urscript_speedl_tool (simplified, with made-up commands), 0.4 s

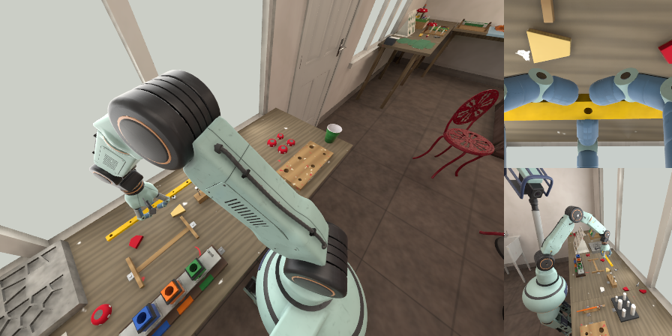R -370 598 287, -1 100 1, -96 -1 -27, 18, tips 0 -17 131, 12 3 130, -19 10 132. Base. Camera 725, 0 78 63, 100 0 0

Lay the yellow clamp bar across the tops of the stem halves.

speedl(in_tool([0.237, -0.040, -0.016, 0.00, 0.00, 0.00]), a=5)
rq_move(249)
set_thumb([0.000, 0.000, 0.000])
set_index([0.000, 0.000, 0.000])
set_middle([0.000, 0.000, 0.000])
set_base([0.000, 0.000, 0.000])
